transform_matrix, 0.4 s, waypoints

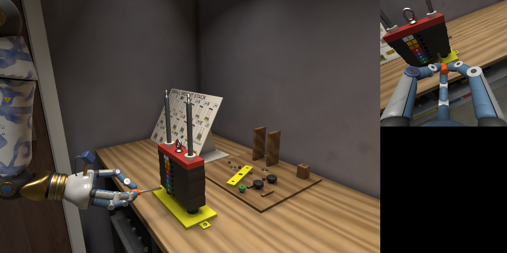R 554 -25 107, 92 -24 -31, -39 -64 -66, 13, tips 0 -14 145, 13 9 145, -12 7 146. Base. Camera 397 -562 431, 51 81 -28, 84 -54 -3
matrix: 0.037 -0.386 0.922 0.554 -0.729 -0.642 -0.239 -0.025 0.684 -0.663 -0.305 0.107; gripper: 0.013; thumb: 0.000 -0.014 0.145; index: 0.013 0.009 0.145; middle: -0.012 0.007 0.146
base: 0.000 0.000 0.000

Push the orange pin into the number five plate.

matrix: -0.012 -0.344 0.939 0.549 -0.784 -0.580 -0.222 -0.010 0.621 -0.739 -0.263 0.109; gripper: 0.012; thumb: 0.000 0.007 0.133; index: -0.015 -0.007 0.124; middle: 0.017 -0.007 0.125
